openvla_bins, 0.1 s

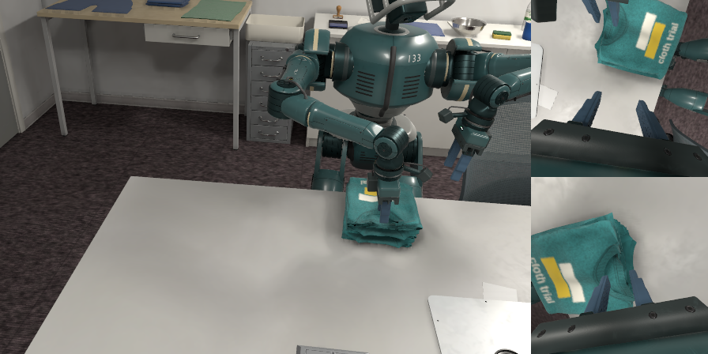R 290 87 1322, 5 79 62, -7 62 -78, 34. L 460 -21 1320, -24 83 50, 7 -50 86, 60. Base. Camera 1559, 3 -86 -51

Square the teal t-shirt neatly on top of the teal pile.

128 131 130 128 128 128 78 128 128 128 128 128 128 139 128 128 128
